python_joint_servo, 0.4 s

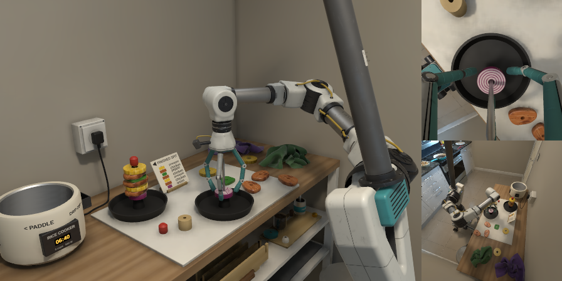R joints 134 36 -100 97 -69 93 -58, 567 -81 887, 0 0 -100, 46 -89 0, 68, tips 0 -40 199, 35 20 199, -35 20 199. Torso joints 133. Base. Camera -104 776 1411, 61 -73 -31, -77 -63 -4
arm.servo_j([2.333, 0.628, -1.749, 1.692, -1.212, 1.617, -1.011])
arm.gripper.move(0.068)
arm.move_thumb(0.000, -0.040, 0.199)
arm.move_index(0.035, 0.020, 0.199)
arm.move_middle(-0.035, 0.020, 0.199)
torso.move(0.133)
base.move(0.000, 0.000, 0.000)

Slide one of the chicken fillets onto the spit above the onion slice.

arm.servo_j([2.369, 0.686, -1.726, 1.692, -1.190, 1.678, -1.053])
arm.gripper.move(0.072)
arm.move_thumb(0.000, -0.043, 0.199)
arm.move_index(0.038, 0.022, 0.199)
arm.move_middle(-0.038, 0.022, 0.199)
